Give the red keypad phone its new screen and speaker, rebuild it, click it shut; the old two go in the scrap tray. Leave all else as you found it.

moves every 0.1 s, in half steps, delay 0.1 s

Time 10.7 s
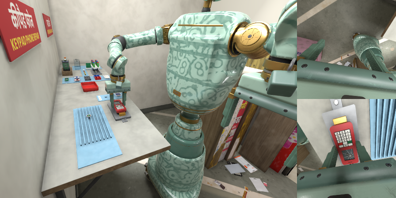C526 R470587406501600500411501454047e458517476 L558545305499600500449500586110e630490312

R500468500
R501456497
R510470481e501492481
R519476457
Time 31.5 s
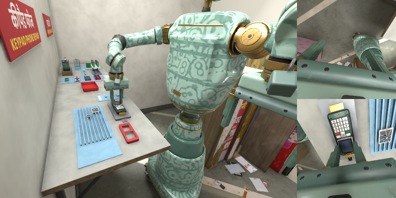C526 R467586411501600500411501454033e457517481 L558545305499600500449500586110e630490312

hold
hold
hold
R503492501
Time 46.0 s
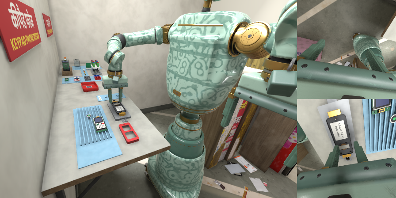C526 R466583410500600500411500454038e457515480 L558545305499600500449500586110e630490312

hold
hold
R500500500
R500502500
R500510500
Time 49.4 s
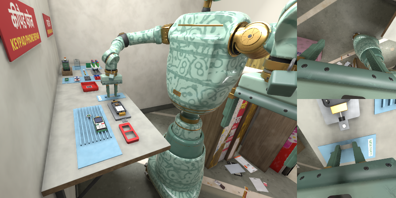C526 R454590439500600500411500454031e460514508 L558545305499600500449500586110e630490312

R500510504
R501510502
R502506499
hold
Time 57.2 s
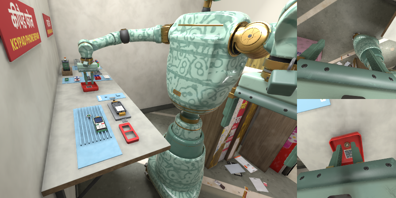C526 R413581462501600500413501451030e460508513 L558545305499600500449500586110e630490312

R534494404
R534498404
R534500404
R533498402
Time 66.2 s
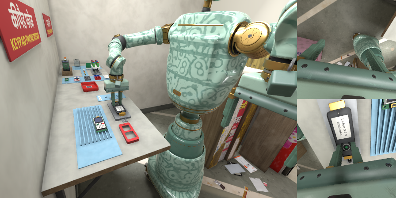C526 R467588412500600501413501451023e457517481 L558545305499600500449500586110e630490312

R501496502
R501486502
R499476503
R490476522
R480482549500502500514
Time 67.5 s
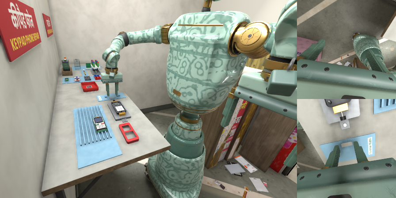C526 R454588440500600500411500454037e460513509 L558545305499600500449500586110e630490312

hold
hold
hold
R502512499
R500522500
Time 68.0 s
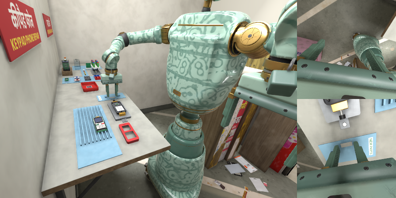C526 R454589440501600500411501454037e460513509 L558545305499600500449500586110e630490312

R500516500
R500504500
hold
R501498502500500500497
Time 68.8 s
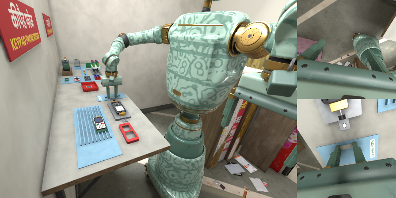C526 R454592440501600500411501454032e460515508 L558545305499600500449500586110e630490312

hold
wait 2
R501494502
R502484499
R502472496
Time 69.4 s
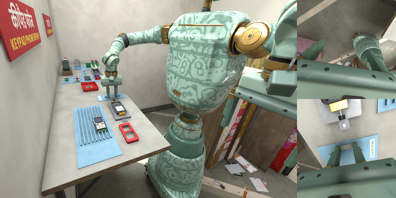C526 R454592440501600501411501454031e460515508 L558545305499600500449500586110e630490312

R506464490
R516462468
R525466444
R532480428
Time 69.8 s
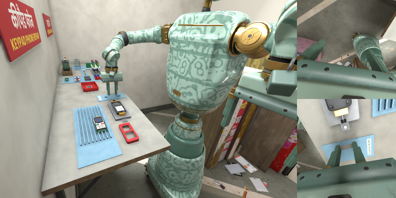C526 R456584436501600500411501454031e459512506 L558545305499600500449500586110e630490312

R536492419
R537500421
R533506430498500501500
R523512452
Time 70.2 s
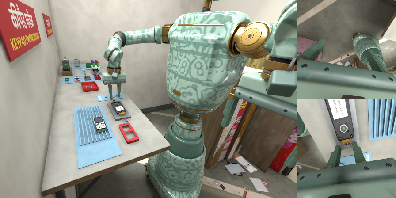C526 R463582419501600501411501454031e456513489 L558545305500600500449500586110e630490312

R512516472
R505510488
hold
hold
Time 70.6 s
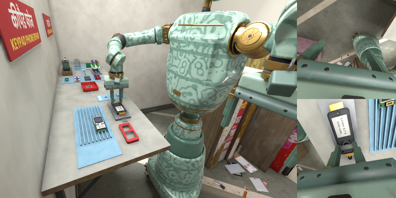C526 R467585412500600500411500454031e457515482 L558545305500600500449500586110e630490312

R501506502
R501510502
R501508502
R500506500
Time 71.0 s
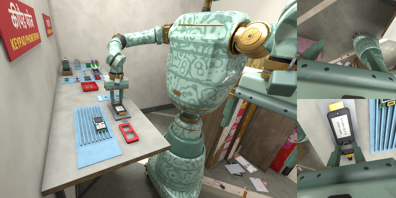C526 R467586412500600500411500454031e457516482 L558545305499600500449500586110e630490312

R500506500
R500504500
hold
hold
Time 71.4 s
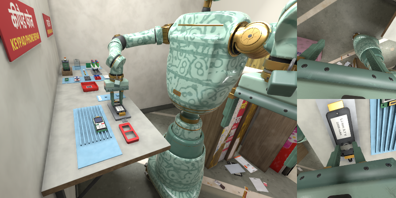C526 R467587412500600500411500454031e457517482 L558545305499600500449500586110e630490312

R501500502500500500505
hold
R500500500
hold
R500496500
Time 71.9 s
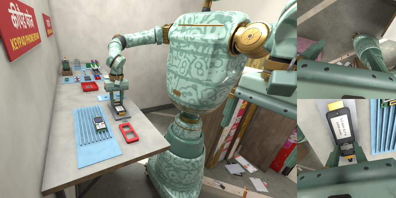C526 R467587412500600500411501454036e457517482 L558545305499600500449500586110e630490312

R500490500
R501488502
R503492501
hold
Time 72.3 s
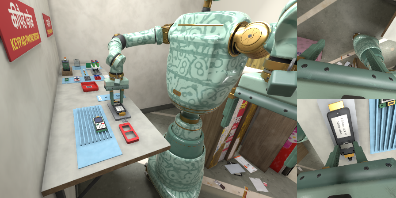C526 R467586412500600500411500454036e457516482 L558545305499600500449500586110e630490312

hold
R500500500500500500479
hold
hold
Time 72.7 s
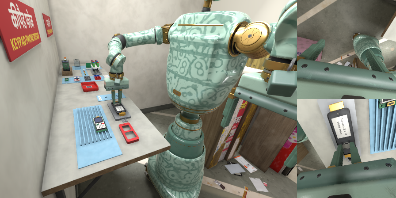C526 R467586412500600500411500454015e457516482 L558545305499600500449500586110e630490312

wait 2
R500504500
R500510500
R501512502
R501514502
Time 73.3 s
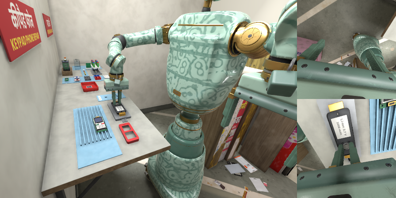C526 R467587412500600500411500454015e457516481 L558545305499600500449500586110e630490312

R501520502
R501522502
R501524502
hold
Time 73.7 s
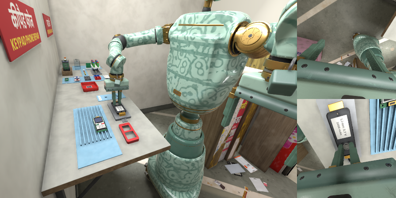C526 R467587412500600500411500454015e457516481 L558545305499600500449500586110e630490312

hold
R501506502
R499488498e500500500
R495478475
R490474450500500500532
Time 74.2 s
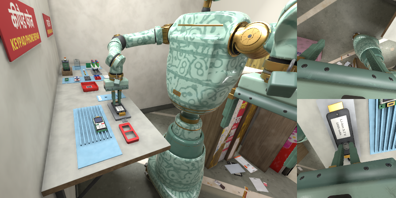C526 R466586411501600500411501454015e457516481 L558545305500600500449500586110e630490312

R483482427
R477492409
R474496404
R475498406
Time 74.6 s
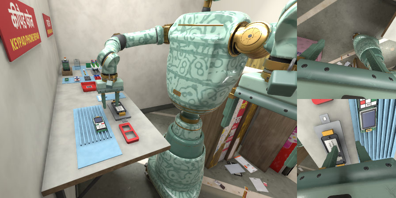C526 R462583393501600501411501454047e459515467 L558545305500600500449500586110e630490312

R477506409
R479514417
R486522444
R493524472
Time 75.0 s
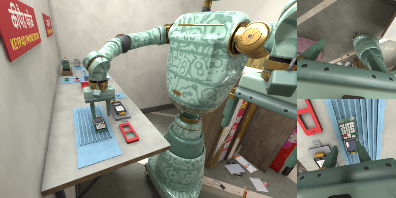C526 R458585374501600501411502454047e468515446 L558545305500600500449500586110e630490312

R495516491
hold
hold
hold
R500514500
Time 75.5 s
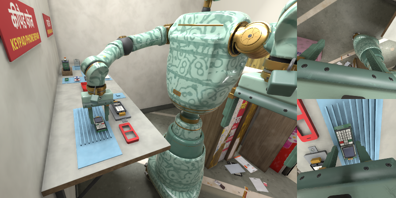C526 R457588372501600501411501454047e471517441 L558545305499600500449500586110e630490312

R498526501
R498518501
R500504500
hold
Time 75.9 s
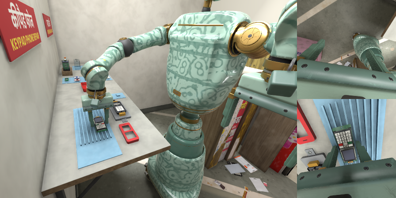C526 R456591372501600501411501454047e472519440 L558545305499600500449500586110e630490312

R501500502498500501497
hold
R500500500500500500497
hold
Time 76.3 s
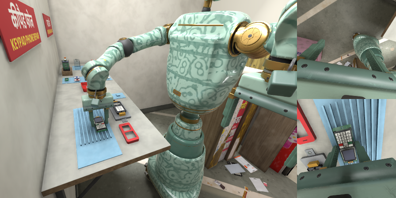C526 R457591372500600500411500454044e472519441 L558545305499600500449500586110e630490312

R500500500500500500497
hold
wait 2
R500492500
R501484502
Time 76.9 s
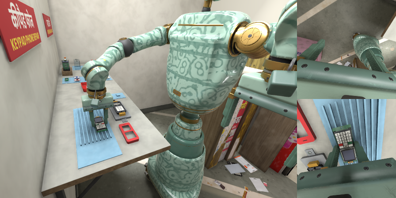C526 R457591372501600500411501454040e472519441 L558545305499600500449500586110e630490312

R504470507
R507460517
R516460544
R527466570
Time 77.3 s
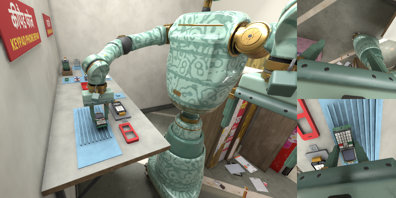C526 R457586374500600500411500454040e469515444 L558545305499600500449500586110e630490312

R534480587e458498587
R537494592
R539504591
R536508586
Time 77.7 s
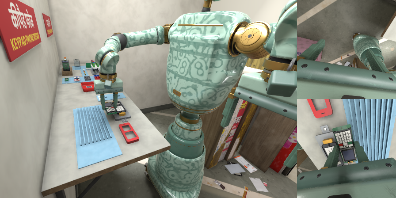C526 R464581391500600499411500454040e460514463 L558545305499600500449500586110e630490312

R527516563
R517520537
R507514517
hold
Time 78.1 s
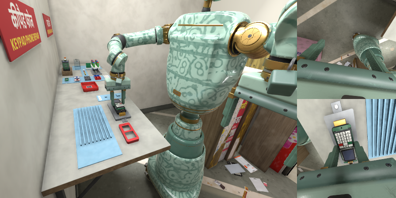C526 R470584405500600500411500454040e457516475 L558545305499600500449500586110e630490312

hold
hold
R500504500
R500506500
R500508500
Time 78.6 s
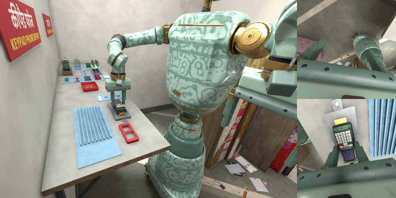C526 R470585406500600500411500454040e457516475 L558545305499600500449500586110e630490312

R501506502
R501506502
R500506500
hold
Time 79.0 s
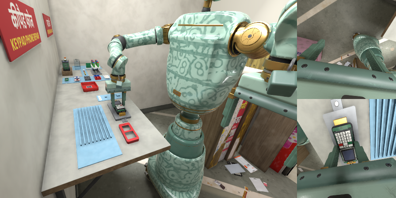C526 R470586406501600500411500454040e458517475 L558545305499600500449500586110e630490312

hold
R501500502500500500507
hold
hold
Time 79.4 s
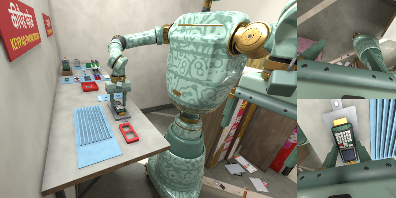C526 R470587406501600500411501454047e458517475 L558545305499600500449500586110e630490312

R500498500
R500496500
R500484500
R502472496
R510470481
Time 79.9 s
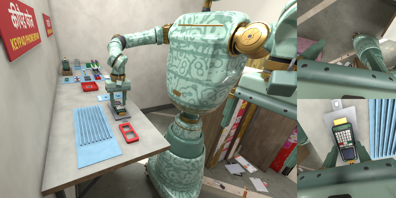C526 R470585406500600500411500454047e457517475 L558545305499600500449500586110e630490312

R518474459500500500510
R529482435
R536490419
R537496413
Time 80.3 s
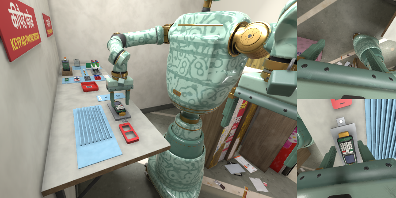C526 R475580394501600500411501454057e459514466 L558545305500600500449500586110e630490312

R536498412
R536502412e545510414
R537508413e550514420
R535524424
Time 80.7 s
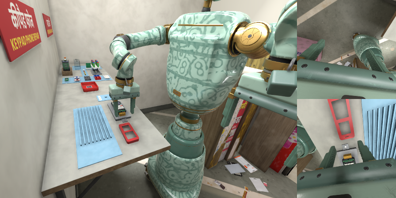C526 R483580375501600501411501454057e467515447 L558545305500600500449500586110e630490312

R527536438
R514538464
R506534487
R501520497
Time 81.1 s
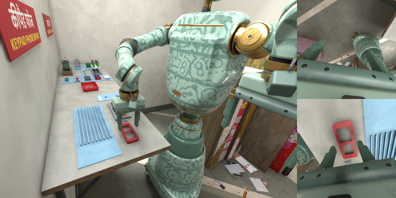C526 R488588364501600501411501454057e478519434 L558545305499600500449500586110e630490312

hold
hold
hold
R498514501
R498526501
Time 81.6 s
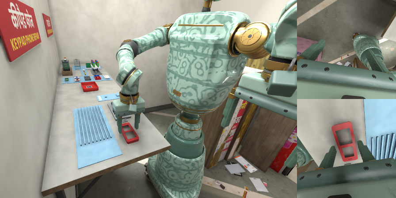C526 R488589363501600500411501454057e478520433 L558545305499600500449500586110e630490312

R501518502
hold
hold
hold
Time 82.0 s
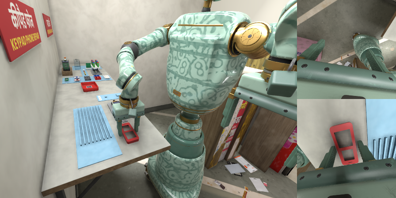C526 R488593363501600500411501454057e479522433 L558545305499600500449500586110e630490312

R500500500500500500481
hold
hold
hold
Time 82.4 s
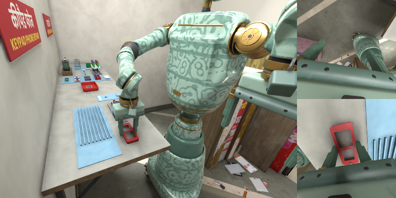C526 R488593363501600500411501454047e479522433 L558545305499600500449500586110e630490312

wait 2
R500492500
R501484502
R499468505
R495454512
R487446533
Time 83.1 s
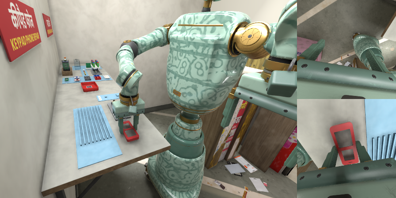C526 R488589364500600500411500454047e478520434 L558545305499600500449500586110e630490312

R476448558
R467464579e446484573
R462482594e447496589
R459496600
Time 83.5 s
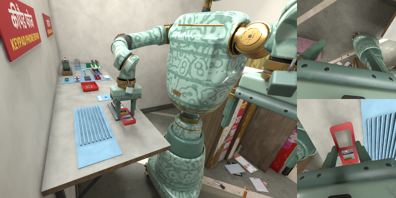C526 R483579375500600499411500454047e468514445 L558545305499600500449500586110e630490312

R458500599
R460506598
R465512590
R475522565
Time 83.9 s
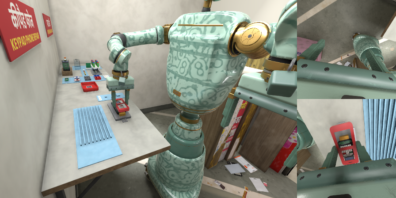C526 R474579396500600499411500454047e458514467 L558545305499600500449500586110e630490312

R484526537
R493516516
hold
hold
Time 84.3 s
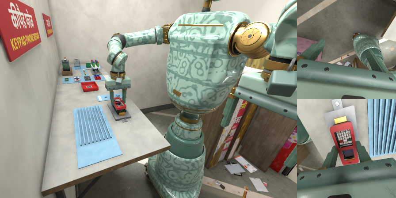C526 R470583406501600500411501454047e457515476 L558545305499600500449500586110e630490312

R500502500
R500506500
R501508502
R501510502
